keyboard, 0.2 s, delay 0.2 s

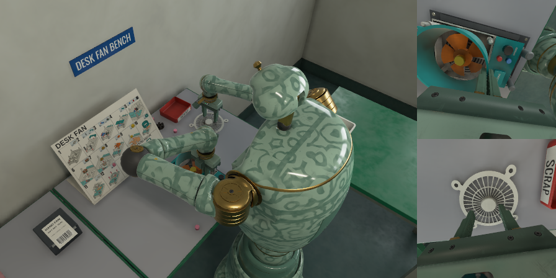R 7 1182 1163, 1 100 1, -82 0 57, 54. L -13 1124 795, -1 100 0, 77 0 -64, 3. Base. Camera 1231, 0 76 65, 100 0 0

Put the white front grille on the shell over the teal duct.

R> a5 f14 w1 k1 L> a1 f5 l3 x3
